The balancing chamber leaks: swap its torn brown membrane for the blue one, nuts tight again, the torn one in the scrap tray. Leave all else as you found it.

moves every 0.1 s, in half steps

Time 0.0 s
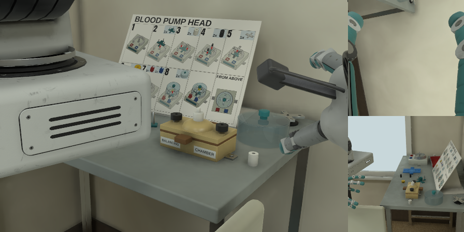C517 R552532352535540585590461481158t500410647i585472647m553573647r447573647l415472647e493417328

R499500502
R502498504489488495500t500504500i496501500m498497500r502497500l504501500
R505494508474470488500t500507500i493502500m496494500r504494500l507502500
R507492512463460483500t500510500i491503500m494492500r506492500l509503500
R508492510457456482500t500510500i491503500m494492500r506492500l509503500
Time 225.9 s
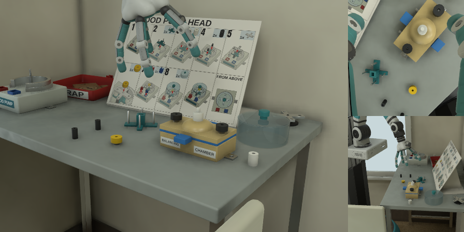C517 R492531462531594514426533442158t500412647i583473646m552571647r448571646l417473646e404404421

done
